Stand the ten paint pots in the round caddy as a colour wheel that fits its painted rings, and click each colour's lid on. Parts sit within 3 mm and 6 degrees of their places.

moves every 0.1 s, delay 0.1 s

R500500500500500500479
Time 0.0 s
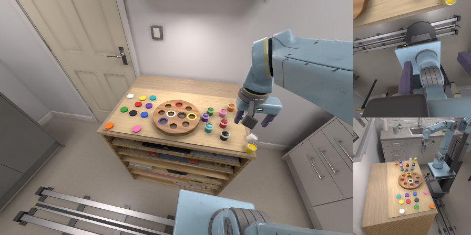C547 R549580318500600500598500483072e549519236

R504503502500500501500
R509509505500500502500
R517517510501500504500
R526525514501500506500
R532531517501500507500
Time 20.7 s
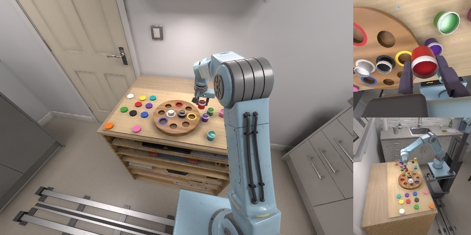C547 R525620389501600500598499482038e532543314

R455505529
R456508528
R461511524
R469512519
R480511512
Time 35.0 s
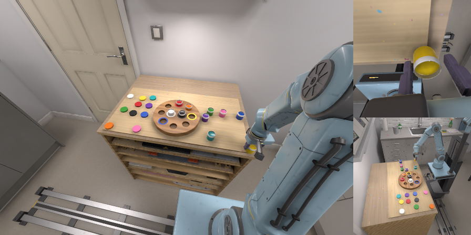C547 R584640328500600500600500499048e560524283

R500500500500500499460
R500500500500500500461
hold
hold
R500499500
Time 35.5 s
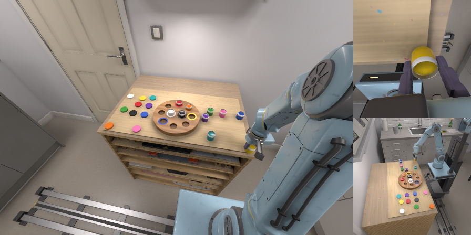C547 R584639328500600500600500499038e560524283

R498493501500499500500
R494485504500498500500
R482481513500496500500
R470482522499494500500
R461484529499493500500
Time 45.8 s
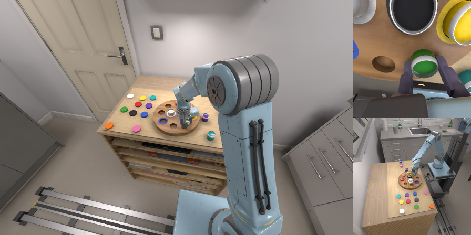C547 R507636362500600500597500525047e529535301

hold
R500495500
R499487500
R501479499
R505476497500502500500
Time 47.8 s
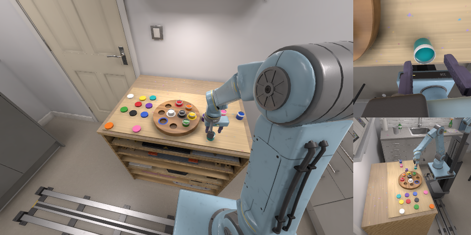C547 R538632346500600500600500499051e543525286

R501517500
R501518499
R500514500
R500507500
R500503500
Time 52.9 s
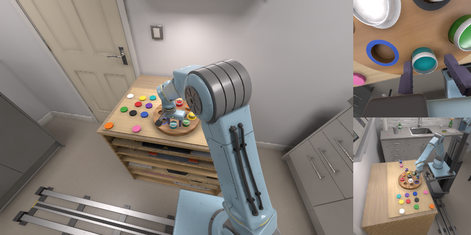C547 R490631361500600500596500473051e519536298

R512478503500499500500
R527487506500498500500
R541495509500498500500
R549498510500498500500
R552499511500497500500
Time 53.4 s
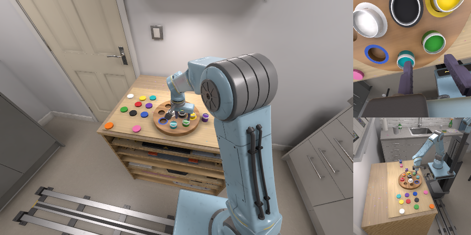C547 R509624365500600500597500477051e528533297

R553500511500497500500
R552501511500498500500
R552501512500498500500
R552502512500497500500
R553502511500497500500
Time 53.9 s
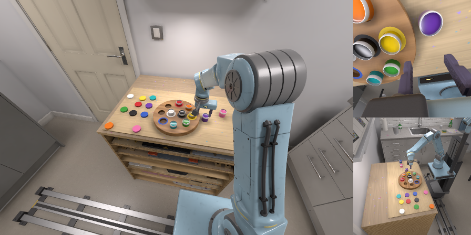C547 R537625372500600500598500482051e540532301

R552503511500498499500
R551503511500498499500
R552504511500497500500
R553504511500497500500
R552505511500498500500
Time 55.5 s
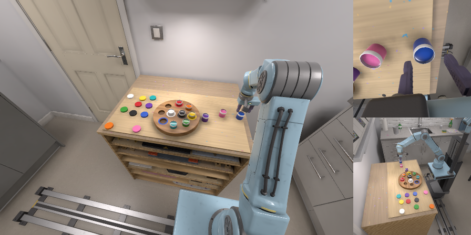C547 R589631383500600500600500491051e564543315

R500512500
R500517500
R500518500e498507508
R500514500
R500508500
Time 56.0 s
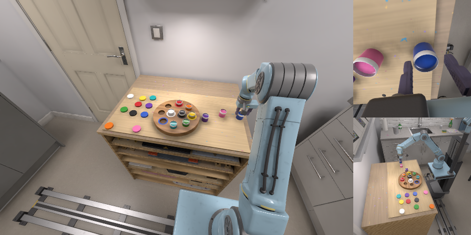C547 R589638383500600500600500491051e564545318

R501503500
R500501500
hold
R500499500500500500460
R500500500500500500460
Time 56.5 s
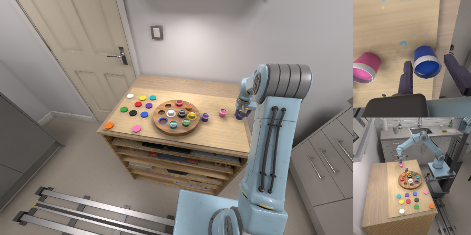C547 R589640383500600500600500491051e564546318

R500500500500500500460
hold
hold
hold
R500500500500500500460
R500500500500500500490
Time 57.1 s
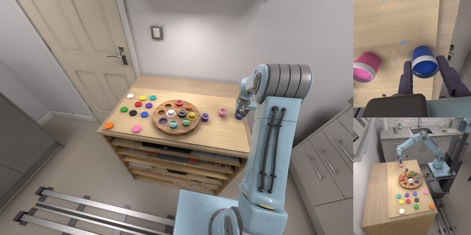C547 R589640383500600500600500491039e564546318

R500500500500500500490
R500500500500500500490
R500499500
R500492500
R498483500
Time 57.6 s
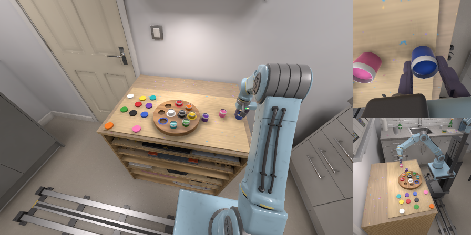C547 R589639383500600500600500491038e564545318

R489473499
R478468497
R466469496
R456475495
R451482494
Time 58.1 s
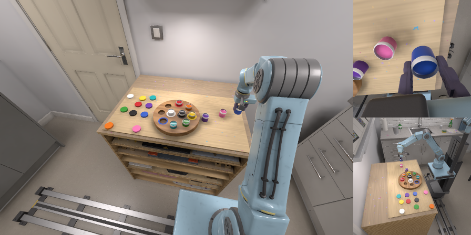C547 R578624382500600501600500490038e556538310

R449485494
R449488495
R448491495
R448493494
R448494494
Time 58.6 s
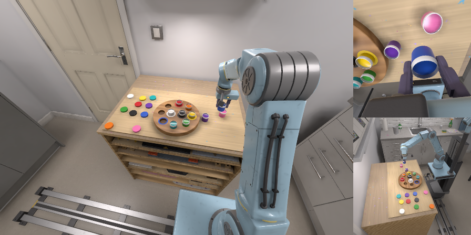C547 R547617378500600500600500491038e545533303

R447496494
R447497494
R447498494
R448500494
R447502495
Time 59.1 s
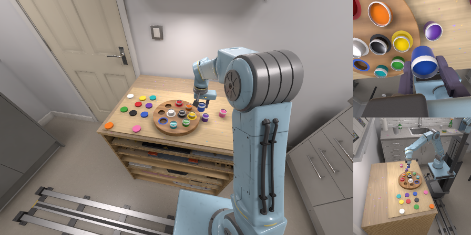C547 R519616375500600500600500491038e534533301

R447502495
R448504494
R448506494
R448509494
R451511495
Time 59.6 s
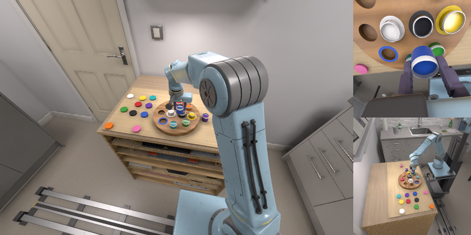C547 R490619371500600500600500491038e522538302

R458515496
R467518497
R480516498
R492512499
R498507499
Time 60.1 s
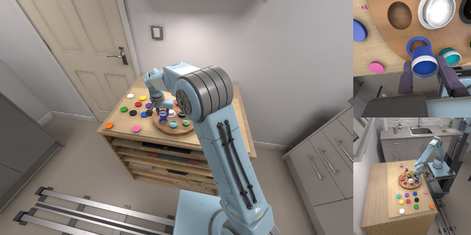C547 R475627370500600500600500491038e513543305

hold
hold
hold
R501506500
R501512500
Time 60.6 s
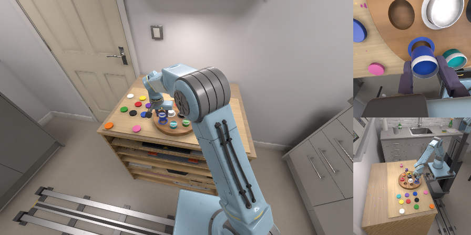C547 R475629370500600500600500490038e513544305

R500513500
R500510500
R500509500
R500510500
R500508500
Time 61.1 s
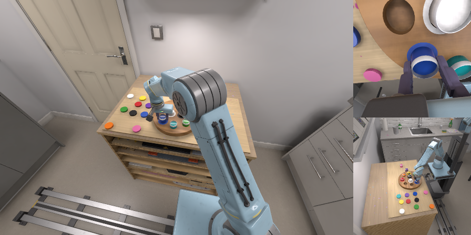C547 R475635369500600500600500491038e512545307

R500506500
hold
hold
hold
R500500500500500500513
hold
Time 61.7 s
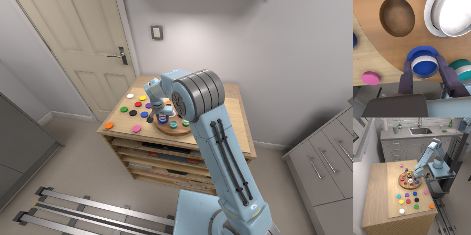C547 R475636370500600500600500491038e512546308

hold
hold
hold
hold
R500495500
R499487500
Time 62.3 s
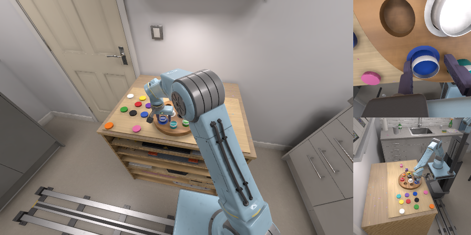C547 R475635369500600500600500491051e512546307

R500479500500499500500
R503474500500498500500
R513478501500494500500
R526487501500488500500e515489494
R536495502500483500500
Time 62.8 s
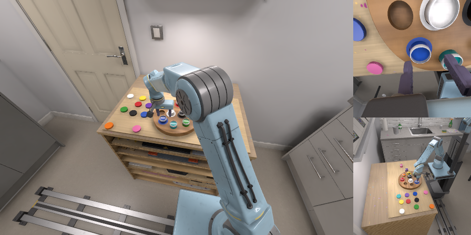C547 R479625370500600500600500497051e517541304

R539498502500481500500
R541500502500481500500
R541501502500482500500
R540502502500482500500
R540503503500481499500
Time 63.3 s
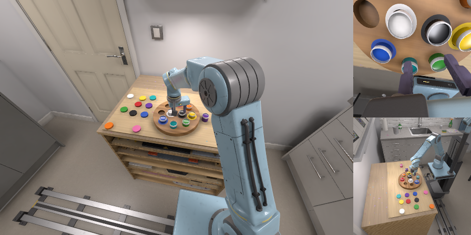C547 R502625371500600500594500535051e530536303

R541504503500481499500
R540504502500482500500
R540504502500481500500
R541505502500481500500
R539506502500482500500
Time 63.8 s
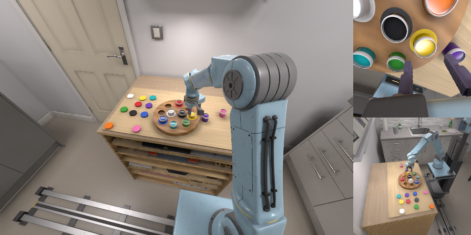C547 R524627373500600500575500566051e542534304

R537507502500483500500
R530508502500485500500
R521508501500490500500
R510506500500494500500
hold
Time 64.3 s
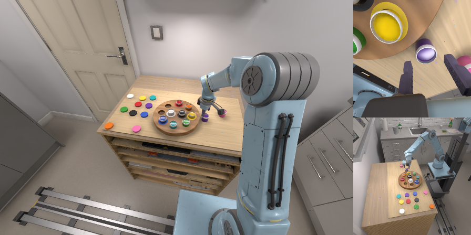C547 R538631374500600500558500581051e549535306

hold
hold
R500505501
R501511502
R501517501
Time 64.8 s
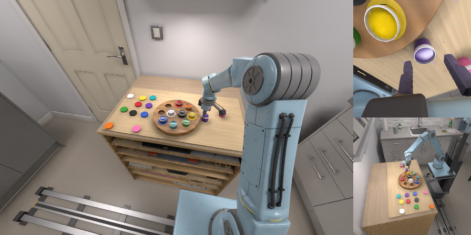C547 R538632374500600501558500582051e549536307

R500519500500500499500
R500515500
R500508500
hold
hold
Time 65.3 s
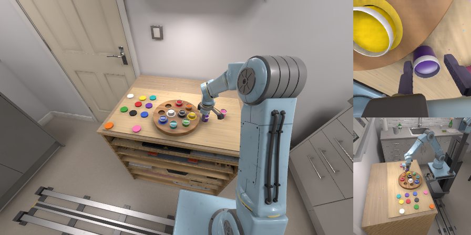C547 R538639374500600500558500582051e549538310

R500500501500500500460
R500500500500500500460
R500500500500500500460
R500500500500500500460
R500500500500500500490
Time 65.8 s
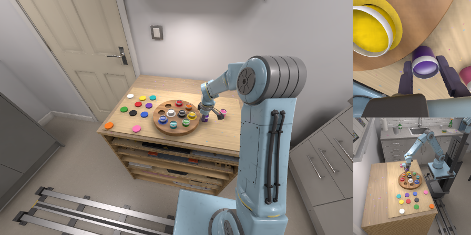C547 R538639374500600500558500582039e549538310

R500500500500500500490
R500498500500500500490
R500490500
R499480500500501500500
R495466501500503500500
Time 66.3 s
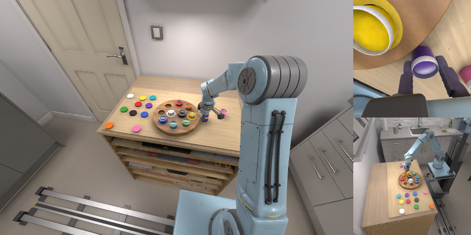C547 R538635374500600500558499581038e549536308

R488456502500504500500
R475455504500505500500
R463462505499506500500
R453473508499507500500
R448483508500507500500
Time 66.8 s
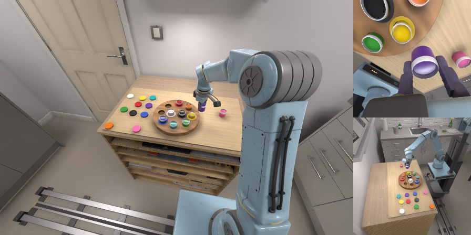C547 R523614376501600500567500575038e542533303

R445491509500507500500
R444496509500507500500
R445503509500507501500
R444508508500506501500
R446513508501506500500
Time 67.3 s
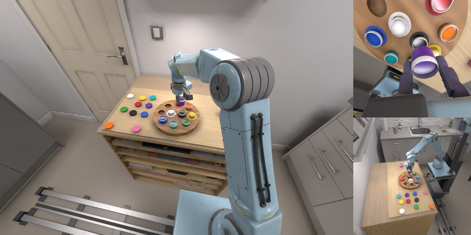C547 R496613380500600500575500566038e528541310

R449518508501507500500
R458524507500506500500
R468527505500505500500
R482522503500504500500
R493515501
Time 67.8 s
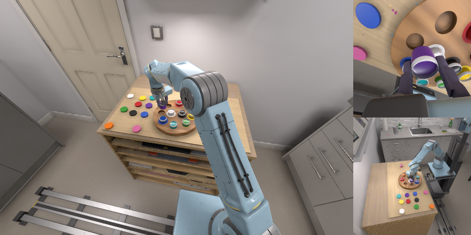C547 R473624383501600500582500558038e515553317

R499507500501501501500
R499502500
R500499500500500500500
hold
hold
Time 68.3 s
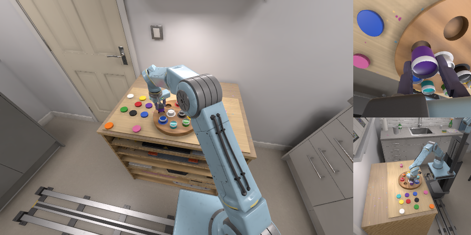C547 R472627383500600500582500557038e515553317

R501507500
R501514500
R500514500
R500511500
R500509500
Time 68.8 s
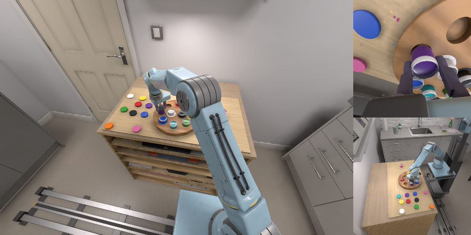C547 R472633384500600500582500557038e514555319

R500509500
R500508500
R500506500
hold
hold
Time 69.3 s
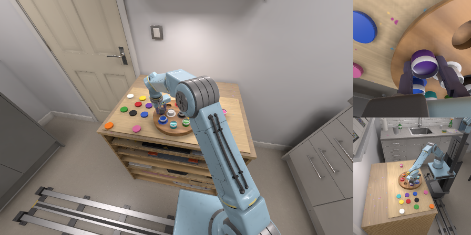C547 R472636384500600500582500557038e514556320

R500501500500500500513
hold
hold
hold
R500498500
